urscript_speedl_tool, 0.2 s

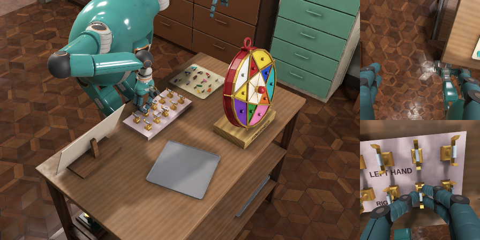R -127 1029 1168, -2 100 -3, -66 -3 -75, 4, tips 0 -10 145, 12 11 146, -12 12 146. L 210 880 1766, 1 100 -1, -50 0 -87, 126, tips 0 75 145, 12 -74 147, -12 -74 147. Base. Camera 1090, 1 68 73, 100 -2 0

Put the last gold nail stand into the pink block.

speedl(in_tool([0.000, 0.000, 0.000, 0.00, 0.00, 0.00]), a=5) # right
rq_move(228) # right
set_thumb([0.000, -0.023, 0.000]) # right
set_index([0.000, 0.017, 0.000]) # right
set_middle([0.000, 0.017, 0.000]) # right
speedl(in_tool([0.000, 0.000, 0.000, 0.00, 0.00, 0.00]), a=5) # left
rq_move(0) # left
set_thumb([0.000, 0.000, 0.000]) # left
set_index([0.000, 0.000, 0.000]) # left
set_middle([0.000, 0.000, 0.000]) # left
set_base([0.000, 0.000, 0.00])
